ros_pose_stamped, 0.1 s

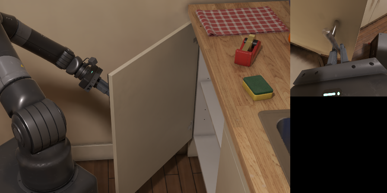R 533 219 224, 37 -72 -58, -89 -45 0, 12. Camera -480 -830 1260, 61 53 -59, 65 -76 -1
pose: {position: {x: 0.5329, y: 0.2192, z: 0.2244}, orientation: {x: 0.759, y: -0.465, z: 0.388, w: 0.238}}
gripper: {position: 0.0119}

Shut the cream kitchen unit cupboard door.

pose: {position: {x: 0.5354, y: 0.1617, z: 0.2244}, orientation: {x: 0.762, y: -0.471, z: 0.378, w: 0.234}}
gripper: {position: 0.0081}
